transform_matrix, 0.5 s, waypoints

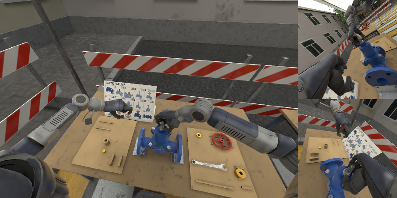R 429 1 1001, -19 15 -97, 65 76 0, 13, tips 17 27 106, 17 67 108, 6 44 69, -10 40 61, -21 39 55. L 479 202 997, 17 -42 -89, -33 83 -45, 13, tips 18 -27 107, 17 -67 107, 6 -43 74, -10 -40 66, -22 -39 59. Base. Camera 115 15 1515, 70 12 -70, 17 -99 0
right matrix: -0.740 0.646 -0.188 0.429 0.627 0.764 0.155 0.001 0.244 -0.003 -0.970 1.001; gripper: 0.013; thumb: 0.017 0.027 0.106; index: 0.017 0.067 0.108; middle: 0.006 0.044 0.069; ring: -0.010 0.040 0.061; little: -0.021 0.039 0.055
left matrix: -0.930 -0.327 0.165 0.479 -0.366 0.829 -0.423 0.202 0.001 -0.454 -0.891 0.997; gripper: 0.013; thumb: 0.018 -0.027 0.107; index: 0.017 -0.067 0.107; middle: 0.006 -0.043 0.074; ring: -0.010 -0.040 0.066; little: -0.022 -0.039 0.059
base: 0.000 0.000 0.000

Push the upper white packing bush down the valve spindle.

right matrix: -0.741 0.645 -0.186 0.428 0.626 0.764 0.157 0.000 0.243 -0.001 -0.970 1.007; gripper: 0.007; thumb: 0.017 0.031 0.105; index: 0.018 0.060 0.106; middle: 0.006 0.045 0.065; ring: -0.011 0.042 0.058; little: -0.021 0.040 0.053
left matrix: -0.930 -0.327 0.166 0.478 -0.366 0.829 -0.422 0.202 0.000 -0.453 -0.891 0.998; ring: -0.010 -0.040 0.065
